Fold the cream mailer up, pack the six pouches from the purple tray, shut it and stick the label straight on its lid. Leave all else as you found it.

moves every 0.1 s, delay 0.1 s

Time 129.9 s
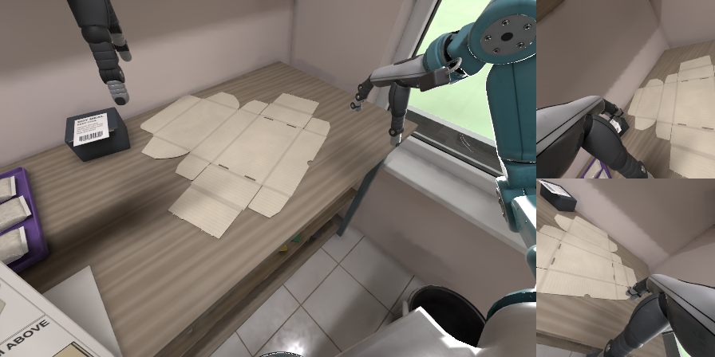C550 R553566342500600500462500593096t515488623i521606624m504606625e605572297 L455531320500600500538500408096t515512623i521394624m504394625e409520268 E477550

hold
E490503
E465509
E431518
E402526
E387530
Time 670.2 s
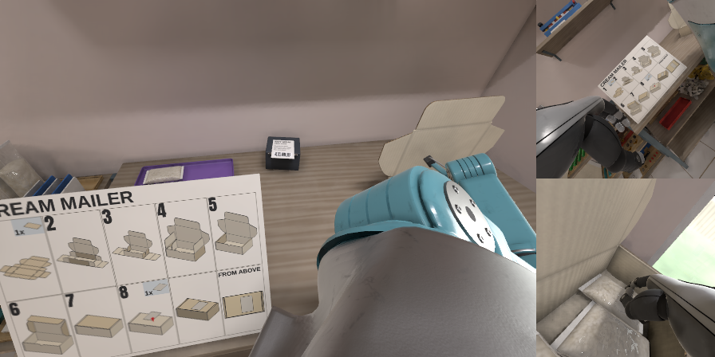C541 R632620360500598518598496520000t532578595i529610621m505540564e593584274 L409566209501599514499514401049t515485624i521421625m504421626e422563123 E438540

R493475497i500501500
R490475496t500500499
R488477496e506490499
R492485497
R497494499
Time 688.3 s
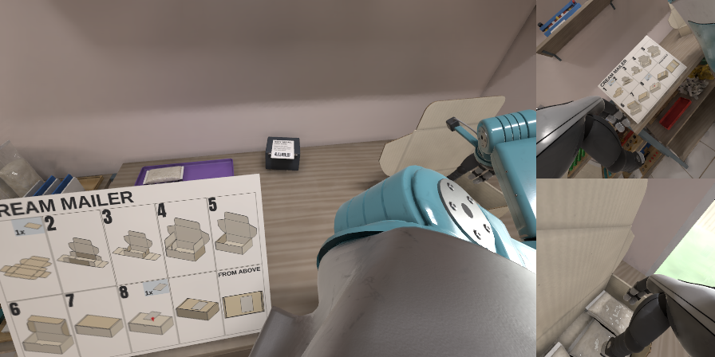C541 R626596361488596525596504528077t516501624i521592625m504593625e597578275 L409566209501599514499514401049t515485624i521421625m504421626e422563123 E438540

R462497490505486514500i501500500m500499500
R461497490505486514500
R461497491505487514500
R461497491505487513500
R460498492505486513500
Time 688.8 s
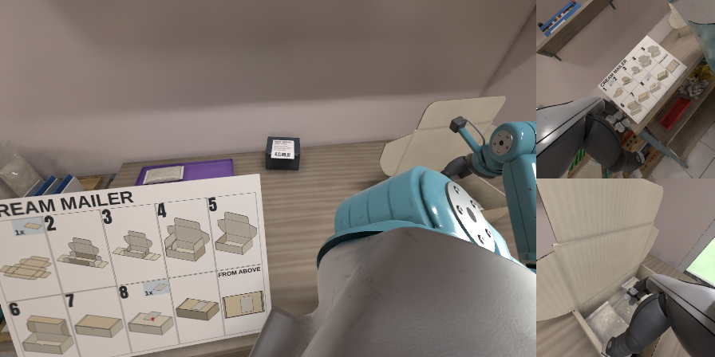C541 R606594356463589528585520549075t515502624i521592625m504592625e592585268 L409566209501599514499514401049t515485624i521421625m504421626e422563123 E438540

R459498492504486513500
R455498494502485513500
R451498497500485512500
R449499501498485509500
R448500504496485507500
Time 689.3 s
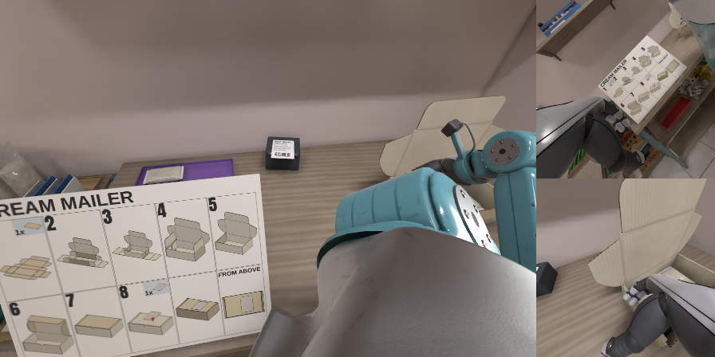C541 R580592352436574519560534572075t515502624i521592625m504592625e587591267 L409566209501599514499514401049t515485624i521421625m504421626e422563123 E438540

R447501506494485505500
R447501509492486503500e514488525
R448501510491486502500e515484532
R448501510491486502500
R447501511492487502500
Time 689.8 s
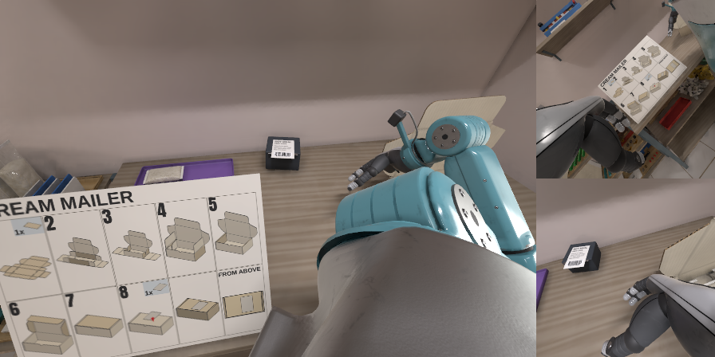C541 R551592355428569491536548580075t515502624i521592625m504592625e591588280 L409566209501599514499514401049t515485624i521421625m504421626e422563123 E438540

R447502510492487501500
R447502510492487501500
R447502511494487501500
R447502512497488500500
R447501513500490499500
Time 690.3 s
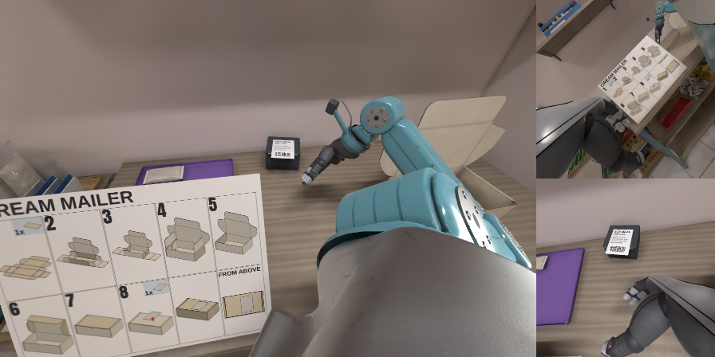C541 R522593359433564464515560578075t515502624i521592625m504592625e589583306 L409566209501599514499514401049t515485624i521421625m504421626e422563123 E438540

R447501514504492498500
R448502515507493497500
R448502515510494497500
R448502516512494497500e479471538
R448502516513495497500e476464538
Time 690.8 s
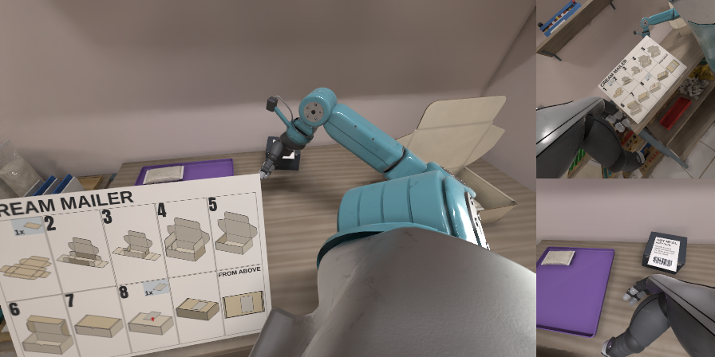C541 R494594367443570458505554584075t515502624i521592625m504592625e579574329 L409566209501599514499514401049t515485624i521421625m504421626e422563123 E438540

R448502516513495497500e472456537
R448502517513495498500e469446534
R449504517513495499500
R451506518513495499500
R451507519513494500500
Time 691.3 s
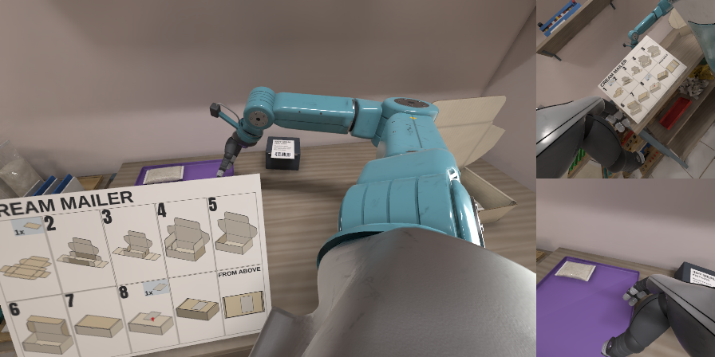C541 R467596376451582470498534594075t515502624i521592625m504592625e562546349 L409566209501599514499514401049t515485624i521421625m504421626e422563123 E438540

R450509518513494502500
R450512517513494503500
R451513517513494504500
R451513518513493504500
R451514518513493504500
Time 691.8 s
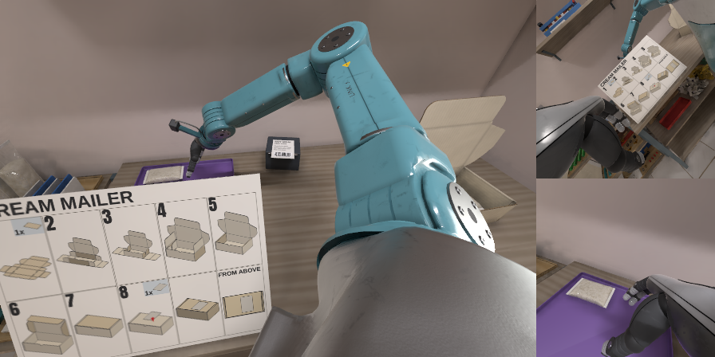C541 R441602387453587485488511599075t515502624i521592625m504592625e530524354 L409566209501599514499514401049t515485624i521421625m504421626e422563123 E438540

R453514517512494504500
R463512513509496503500
R474510510505498502500
R484507507503499501500
R490506504
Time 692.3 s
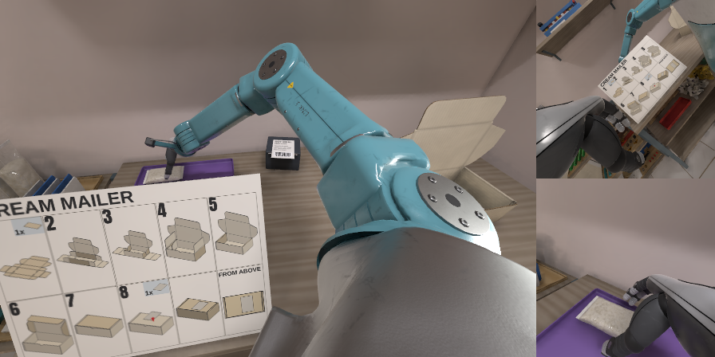C541 R420609395450587495478493597075t515502624i521592625m504592625e508532352 L409566209501599514499514401049t515485624i521421625m504421626e422563123 E438540

R494503502
R498501501
hold
hold
hold
hold
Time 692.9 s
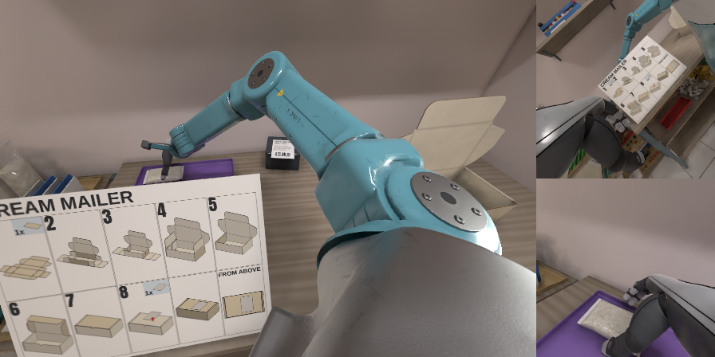C541 R417610397450586496478492597075t515502624i521592625m504592625e505534351 L409566209501599514499514401049t515485624i521421625m504421626e422563123 E438540

R500499500e502501502 L500504500e500500498
Re504502503 L499509500e501502496
Re505503504 L499513501e500505496
Re505503504 L500514500e500507496
Re505505504 L501515500e500508496
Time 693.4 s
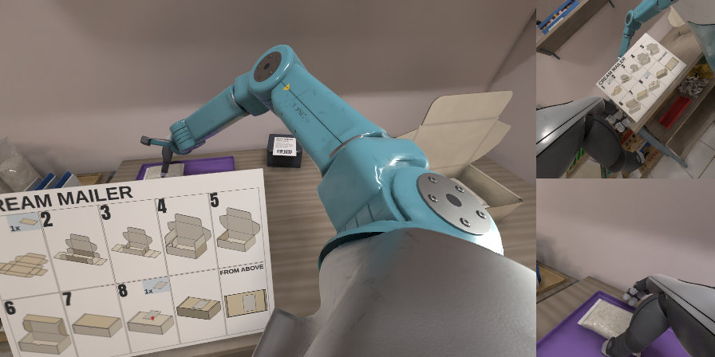C541 R419606396450586496478492597075t515502624i521592625m504592625e507531351 L410566208501599514499514401049t515485624i521421625m504421626e424560121 E438540

R500500500e504504503 L500512500e500507496
R500501501e502503502 L500508500e501504497
L501503499e501500499
Le501499499
R500500499
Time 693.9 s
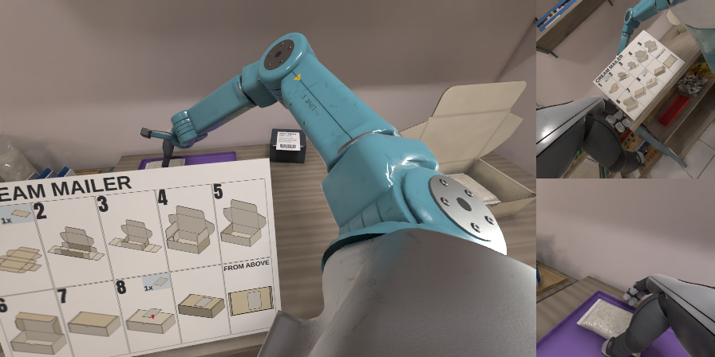C541 R421601395450586496478491597075t515502624i521592625m504592625e511528351 L413565207501599514499514401049t515485624i521421625m504421626e426557118 E438540

hold
hold
R498506505499501500500
R495512510
R495516509
R497516504
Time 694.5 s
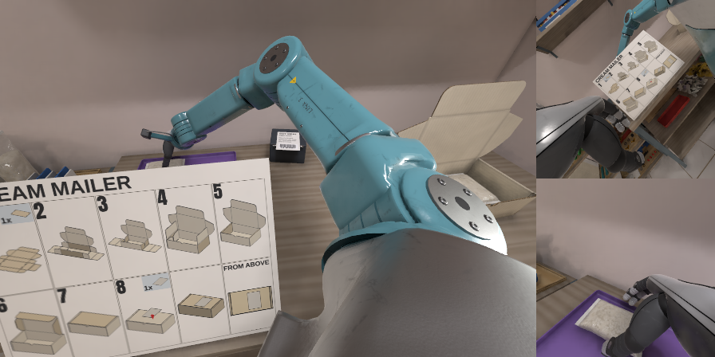C541 R420603397450586496479492597075t515502624i521592625m504592625e509529351 L413565207501599514499514401049t515485624i521421625m504421626e426557118 E438540

R498514501
R499512500500501501500
R500508500
hold
hold
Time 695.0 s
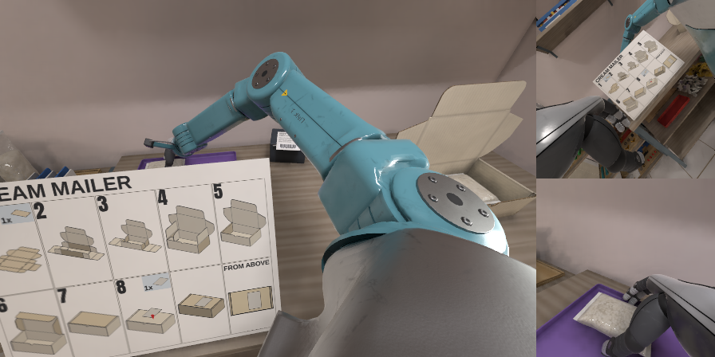C541 R419610397449586496479492598075t515502624i521592625m505591625e506535351 L413565207501599514499514401049t515485624i521421625m504421626e426557118 E438540

Rm499502500
Rt500503500i500496500m499498500
Rt500505500i500494500m499495500
Rt500505500i500494500
Rt499505500i500494500m500499500
Rt499500500i500494500m500501500
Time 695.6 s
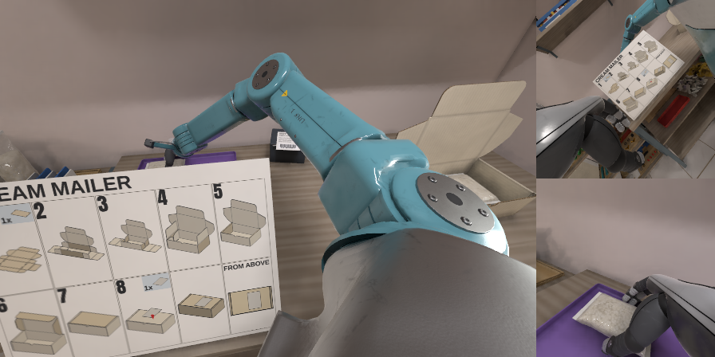C541 R419610398449586496480492598068t516504624i521587625m504588625e506535351 L413565207501599514499514401049t515485624i521421625m504421626e426557118 E438540

Rt499503500i500499500m500499500
Rt499507500i499497500m500497500
R503500496t500512500i499495500m500496500
R507500491t500511500
R514500487t500511500i500493500m500495499
R521499485500501500500t500510500
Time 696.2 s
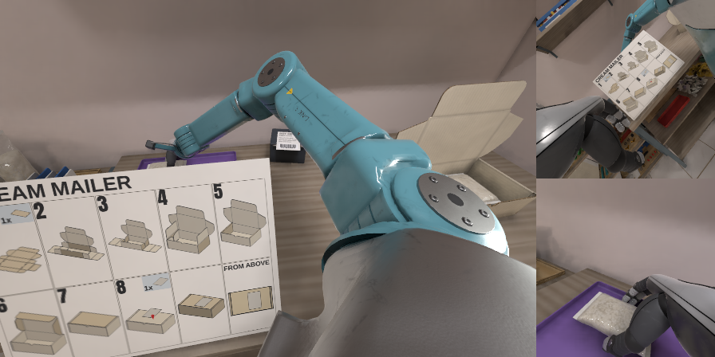C541 R421610395449586496480492598066t516505624i521585625m504588625e509534352 L413565207501599514499514401049t515485624i521421625m504421626e426557118 E438540

R524499485500502500500e523492505
R525500485500502500500e520490503
R525500485500502500500e525493503
R526500485499502500500e528500504
R526501485499502499500e527502503
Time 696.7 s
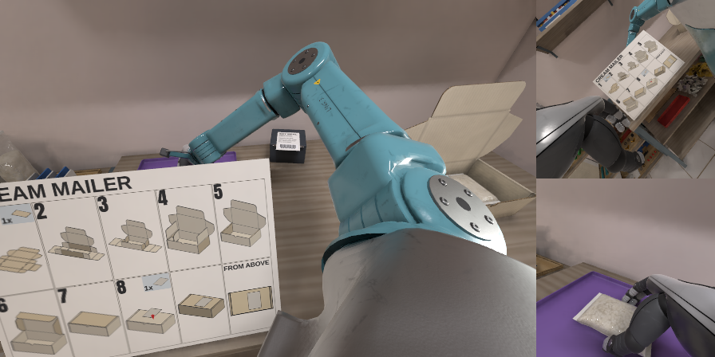C541 R433610388449586498483492598066t516505624i521585625m504587625e521531354 L413566207501599514499514401049t515485624i521421625m504421626e426557118 E438540

R523500486
R514499491500501500500
R505501497
hold
hold
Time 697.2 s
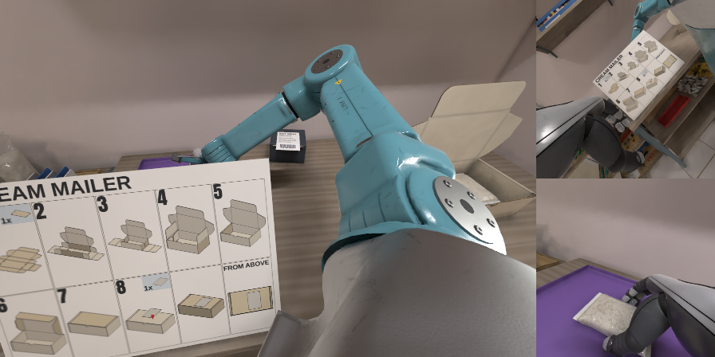C541 R442610382449586500486492599065t516505624i521585625m504587625e532532355 L413566207501599514499514401049t515485624i521421625m504421626e426557117 E438540

Rt500508500i500495500m500497500
Rt500503500i500498500m500499500
Rt500499500i500501500m500501500
Rt500499500m500501500
Rt500498500i500502500m500502500
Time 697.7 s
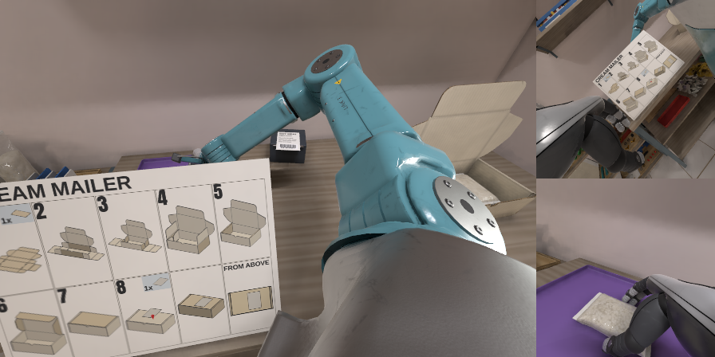C541 R442610382449586499486492599068t516504624i521586625m504588625e531532355 L413566207501599514499514401049t515485624i521421625m504421626e426557118 E438540

Rt500498500i500503500m500502500
Rt500496500i500504500m500504500
Rt500497500i500504500m500503500
Rt500499500i500504500
hold
R500500500500500499500
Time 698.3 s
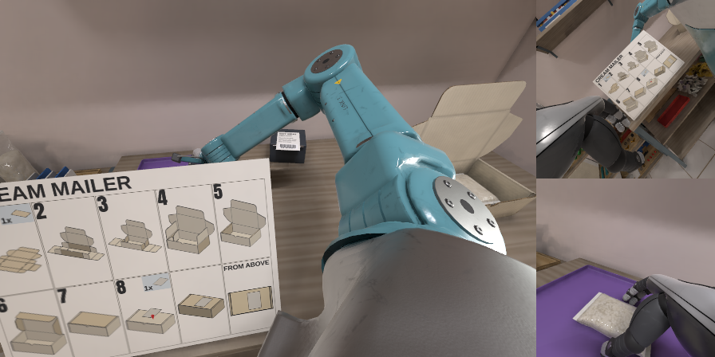C541 R442610382449586499485492599076t516500624i522590625m504592625e531532355 L413566207501599514499514401049t515485624i521421625m504421626e426557118 E438540

R498500500500500493500
R495500500500501486500
R493500499501501483500t499501500
R493500499501501482500
R494500500501501482500
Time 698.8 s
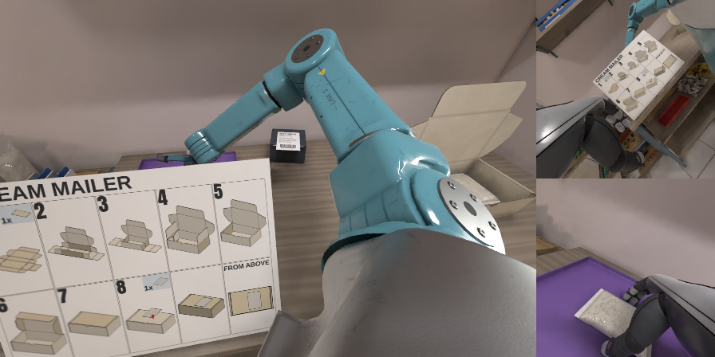C541 R441610382467594500485495599077t515501624i522592625m504592625e522527354 L413566207501599514499514401049t515485624i521421625m504421626e426557118 E438540

R494500500501501484500
R496500499500500490500
hold
hold
hold
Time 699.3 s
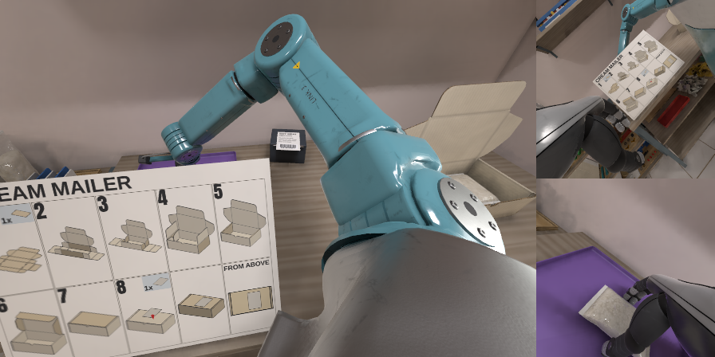C541 R439610382486599500485497599076t515501624i522592625m504592625e510522350 L413566207501599514499514401049t515485624i521421625m504421626e426557118 E438540

hold
Rt500506500i500495500m500495500
hold
Rt500506500i500495500m500495500
Rt500501500i499500500m500495500
Rt500507500i499496500m500498500
Rt501517500i499489500m501496500
Rt502528498i500483499m501493499
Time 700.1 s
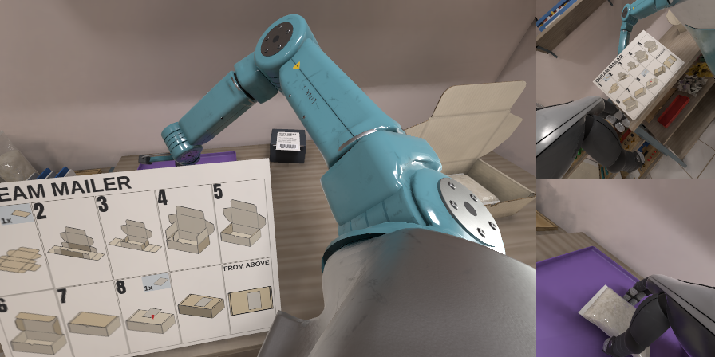C541 R440610382485599500485497599068t515505624i521588625m504588625e510522350 L413566207501599514499514401049t515485624i521421625m504421626e426557118 E438540

Rt502529497i500482499m500491499
Ri500480499m500490499
hold
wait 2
R500499500
R500494500
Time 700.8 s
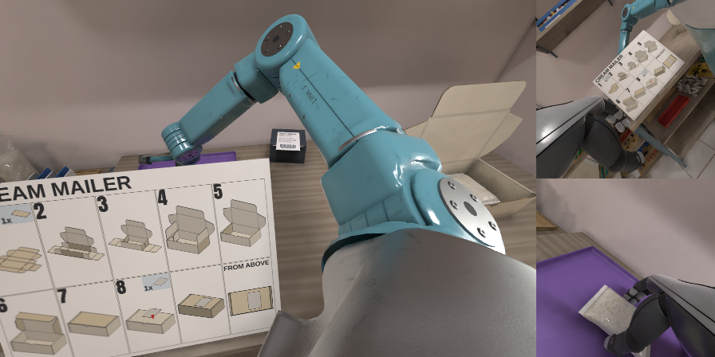C541 R440610382485599501485497599065t515507624i522588625m504587625e510522350 L413566207501599514499514401049t515485624i521421625m504421626e426557118 E438540

R501488499
R504483498
R507480497
R509479496
R509480496
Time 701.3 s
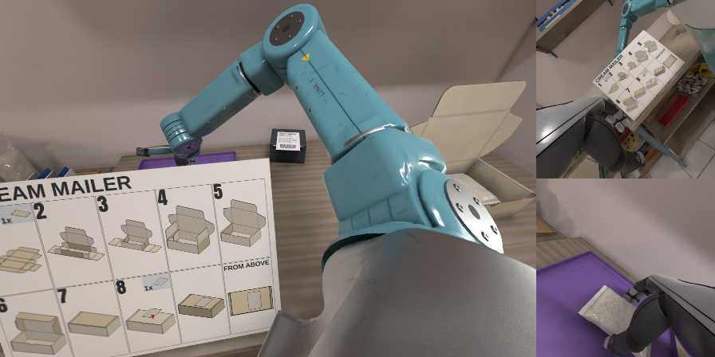C541 R441604381485599501485497599065t515507624i522588625m504587625e514518350 L413566207501599514499514401049t515485624i521421625m504421626e426557118 E438540

R506487497
hold
hold
hold
R521490498496504504500
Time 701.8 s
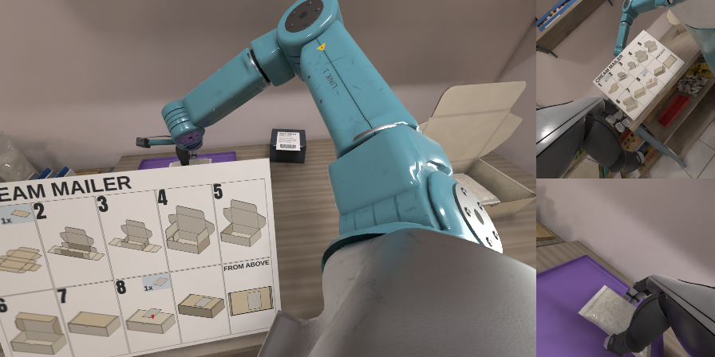C541 R444598380485599500485497599065t515507624i522588625m504587625e518515350 L413566207501599514499514401049t515485624i521421625m504421626e426557118 E438540

R543482496492507508500
R553479494490508510500
R550482493490507509500
R540488493492505506500
R531492494493504504500
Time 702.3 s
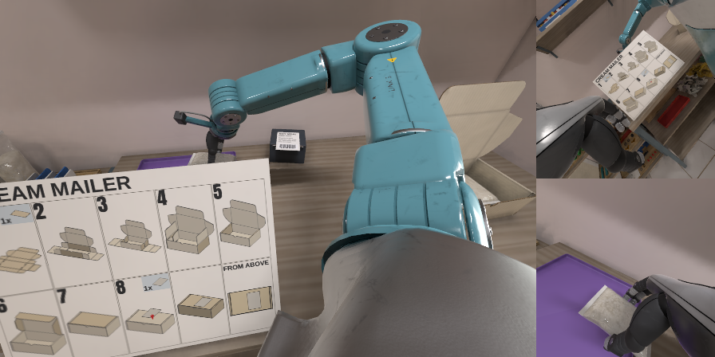C541 R465589377471595490496510599065t515507624i522588625m504587625e548523351 L413566207501599514499514401049t515485624i521421625m504421626e426557118 E438540

R526494495494503503500
R527494494494503503500e521582488
R538494493492504503500e516578479
R550494493489505502500
R555495493488505502500
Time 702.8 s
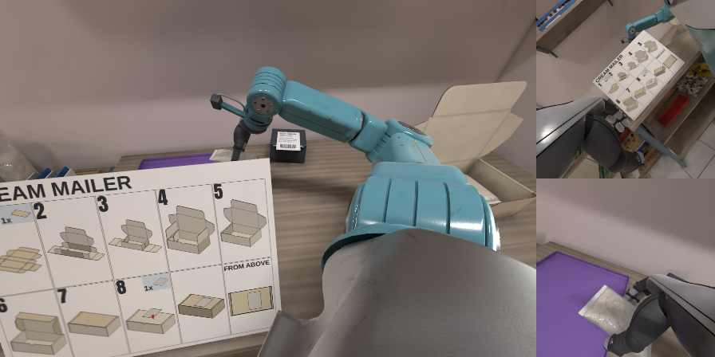C541 R482585373463591480502522597065t515507624i522588625m504587625e565561345 L413566207501599514499514401049t515485624i521421625m504421626e426557118 E438540

R555497492489504502500e520531472
R554498491490505501500e527514473
R554497490490506501500e531503473
R554496489492507501500e533498471
R554496487494509500500e535495467
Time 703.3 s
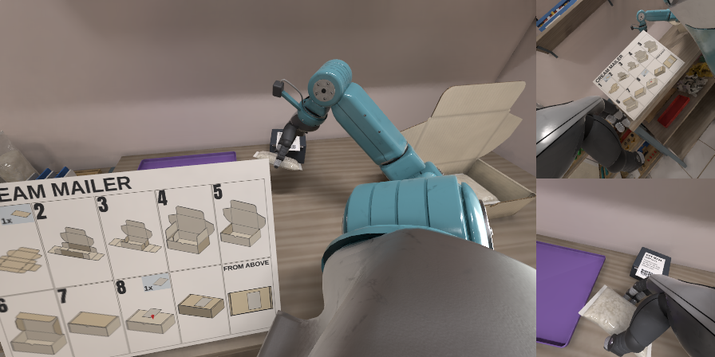C541 R510583368455583467509540591065t515507624i522588625m504586625e577576330 L413566207501599514499514401049t515485624i521421625m504421626e426557118 E438540

R554496485497511500500e535493461
R553496484499512499500e535490456
R553496484500513499500e534483452
R552496484501514499500e527489450
R551496483501515498500e517499453
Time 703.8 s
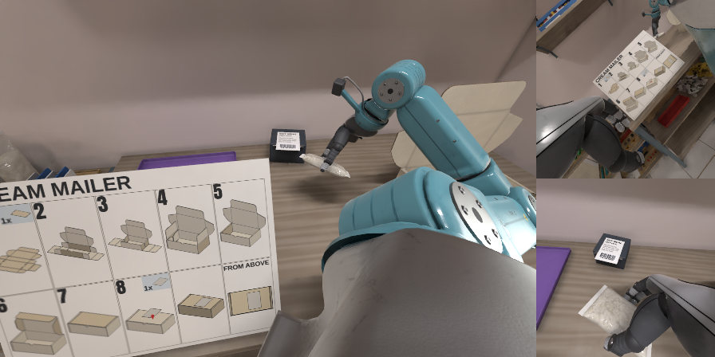C541 R538581359449582476529543586065t515507624i522588625m504586625e595572307 L413566207501599514499514401049t515485624i521421625m504421626e426557118 E438540

R551497482501515498500e511502454
R551497482501514499500e511495450
R551497483501514499500e508492452
R551497485502515498500e502498459
R551498487501515496500
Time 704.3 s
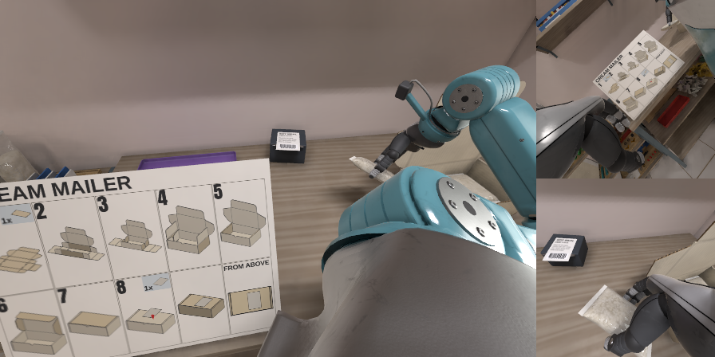C541 R566580351446584493552540576065t515508624i522588625m504586625e602570281 L413566207501599514499514401049t515485624i521421625m504421626e426557118 E438540

R552500492501515495500
R552501496500515493500
R550503501500515490500
R548504506500515488500e503493498
R546505510499515488500e503497506
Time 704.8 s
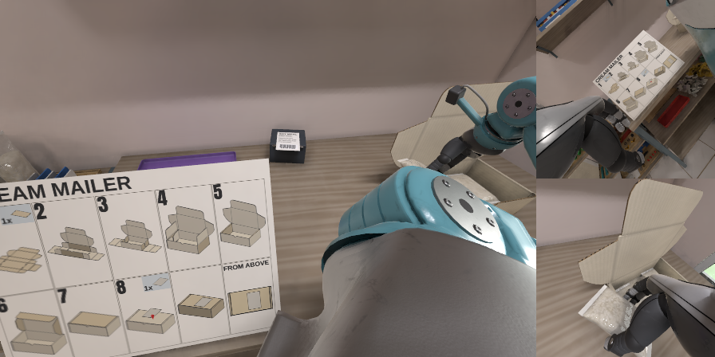C541 R594580349457590508575531558064t515508624i522588625m504586625e602568268 L413566207501599514499514401049t515485624i521421625m504421626e426557118 E438540

R545505512499514488500e503495508
R544505513499514487500
R543506513499514486500
R543506513499514486500
R543506513499514487500e500505519
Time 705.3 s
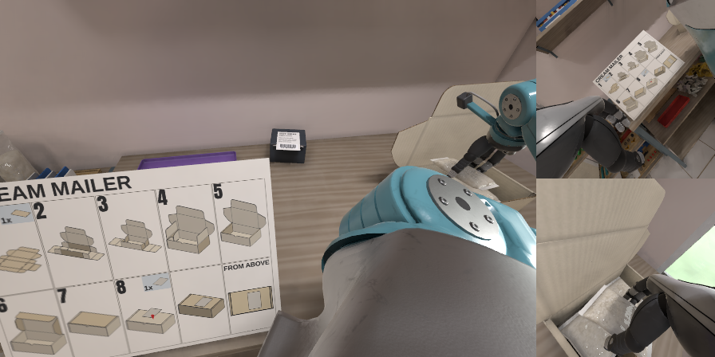C541 R619583354482597513593513535064t515508624i522588625m504586626e603564272 L413565207501599514499514401049t515485624i521421625m504421626e426557118 E438540

R541506513499513488500e499507521
R536506513500511490500e499506518
R526504510500506493500e498505515
R514504508e497508511
R506502505
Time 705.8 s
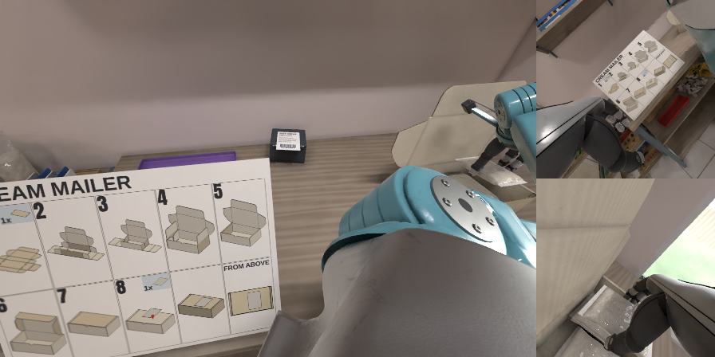C541 R639586360500599513598498517064t515508624i522588625m504586626e603566281 L413565207501599514499514401049t515485624i521421625m504421626e426557118 E438540

hold
hold
hold
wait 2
R504512504
R508523507
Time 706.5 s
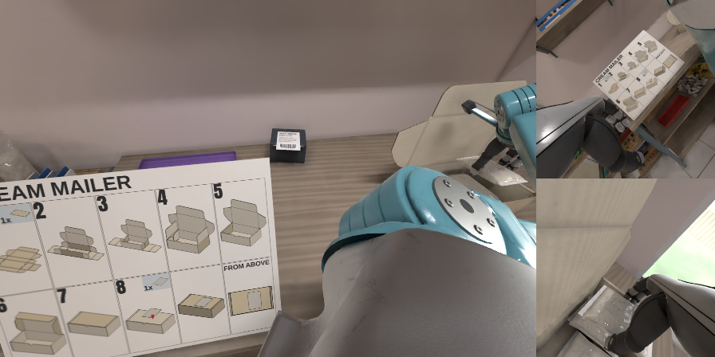C541 R640586360501599514598497518064t515508624i522588625m504586626e603567282 L413565207501599514499514401049t515485624i521421625m504421626e426557118 E438540

R506525507
R502521504
R500518501
R500515500
R500509500
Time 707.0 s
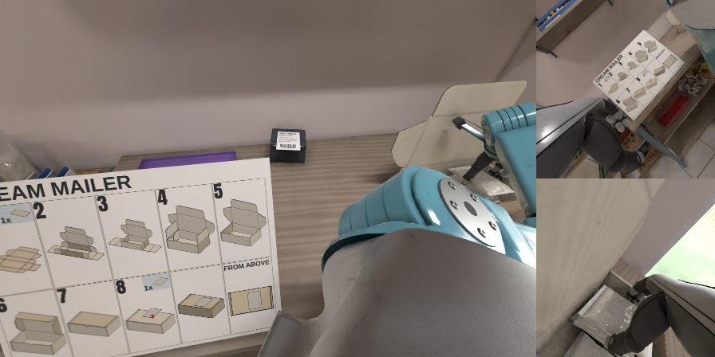C541 R642598363500599514598497518064t515508624i522588625m504586626e601572283 L413565207501599514499514401049t515485624i521421625m504421626e426557118 E438540

hold
hold
Rt501514499i499490500m500496499
Rt499500500i500499500m500499500
Rt500499500i500501500m500501500
Rt500499500i500502500m500502500
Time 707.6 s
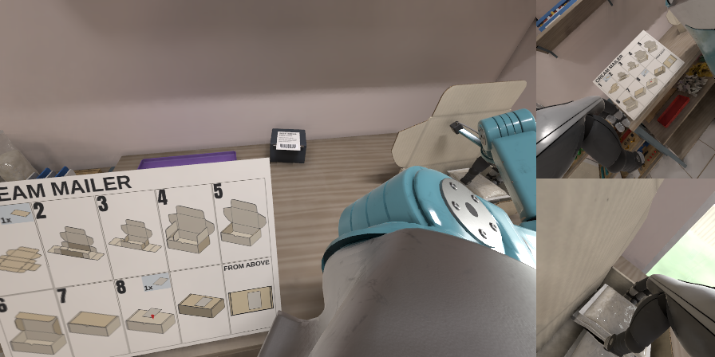C541 R642600363500599514598497518065t515507624i522588625m504586625e601573283 L413565207501599514499514401049t515485624i521421625m504421626e426557118 E438540

Rt500499500i500502500m500503500
Rt500498500i500503500m500503500
Rt500495500i500504500m500504500
Rt500496500
Rt500498500i499500500
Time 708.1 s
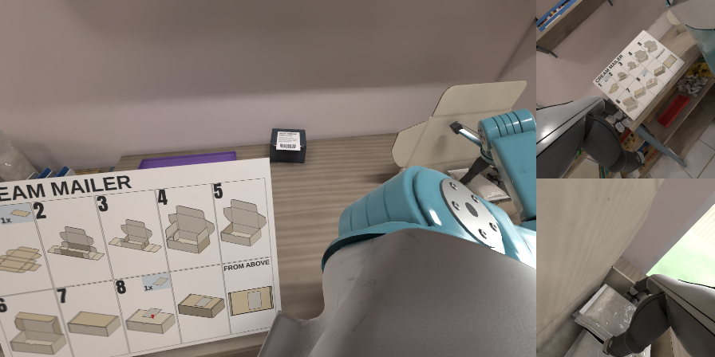C541 R642600363500599514598497518073t515503624i522592625m504590626e601573283 L413565207501599514499514401049t515485624i521421625m504421626e426557118 E438540

hold
hold
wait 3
R500495500
R499487499
R495482497
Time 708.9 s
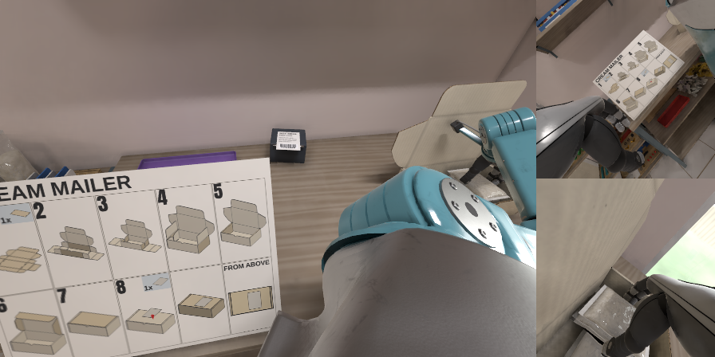C541 R642598363500599514598497518076t515501624i521592625m504592626e601573283 L413565207501599514499514401049t515485624i521421625m504421626e426557118 E438540

R489483495
R483486493
R478491491
R481495492
R491498496
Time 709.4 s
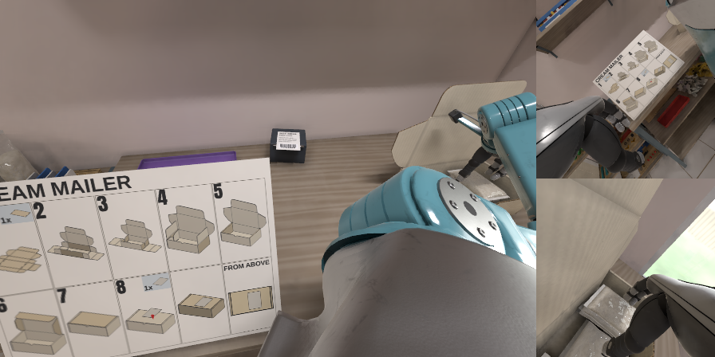C541 R634591360501599514598497518076t515501624i521592625m504592626e601571281 L413565207501599514499514401049t515485624i521421625m504421626e426557118 E438540

hold
hold
R500500500
R495500499t501494500i500506500m500506500
R488501497499500499500t501489500i500510500m500512500
